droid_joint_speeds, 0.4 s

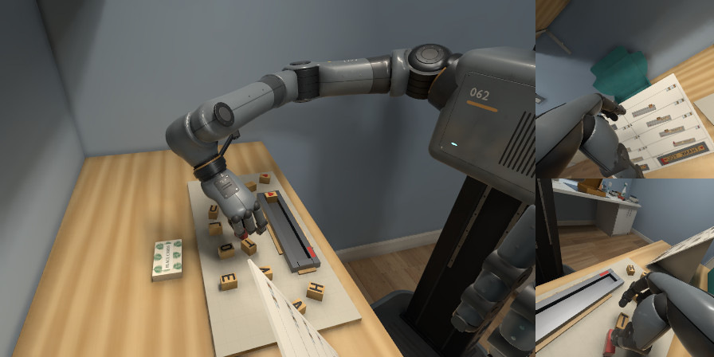R joints 61 57 -55 79 116 -90 -61, 556 -213 74, -25 -10 -96, -16 99 -7, 21, tips 16 20 123, 26 73 125, 6 44 75, -13 40 67. L joints 60 71 -27 122 71 -97 55, 559 211 340, 0 0 -100, -100 0 0, 96, tips 17 13 122, 29 -106 123, 6 -107 125, -18 -107 121. Torso joints 595. Base. Camera 794 233 509, -45 -72 -53, -86 51 4

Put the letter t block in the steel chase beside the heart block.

[0.03, -0.19, -0.03, -0.25, -0.07, 0.11, 0.22, 0.77, 0.000, 0.000, 0.000, 0.000, 0.000, 0.000, 0.000, 0.000, 0.000, 0.000, 0.000, 0.000, 0.00, 0.00, 0.00, 0.00, 0.00, 0.00, 0.00, 0.00, 0.000, 0.000, 0.000, 0.000, 0.000, 0.000, 0.000, 0.000, 0.000, 0.000, 0.000, 0.000, 0.000, 0.000, 0.000, 0.000]
